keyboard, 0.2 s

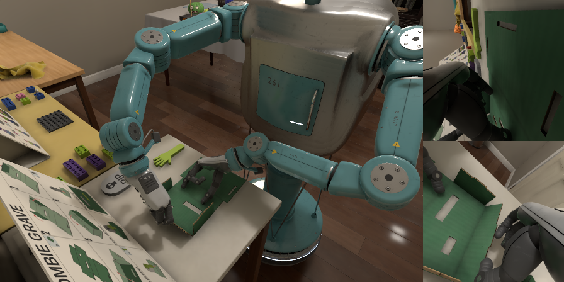R -143 538 383, -14 99 7, 66 15 -73, 25, tips 16 17 107, 17 70 106, 6 44 74. L -51 566 475, -51 67 -54, 74 2 -67, 43, tips 9 -8 124, 12 -89 125, 6 -44 73. Base. Camera 1337, -1 62 78, 100 1 0

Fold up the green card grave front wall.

R> a10 f1 s13 k3 q3 j2 x1 index 1 2 1 L> x1
